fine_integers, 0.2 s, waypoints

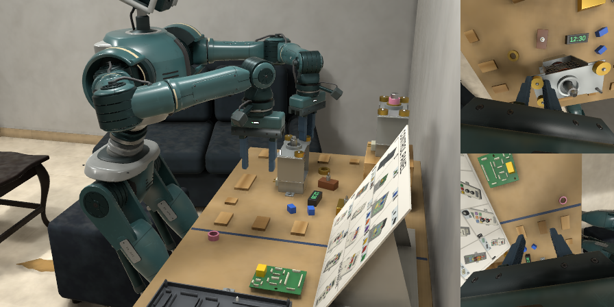R 433 -311 190, 0 0 -100, -100 2 0, 51. L 490 40 143, -1 1 -100, -47 -88 0, 23. Base. Camera 686 -1379 649, -27 89 -37, 96 28 -3
43271,-31107,19021,-22013,22386,9,5080,49040,3976,14270,-30455,7574,134,2327,0,0,0

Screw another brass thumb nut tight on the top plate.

43281,-31127,19016,-22015,22386,11,5080,49040,3976,14270,-29103,11713,112,3328,27,34,-3
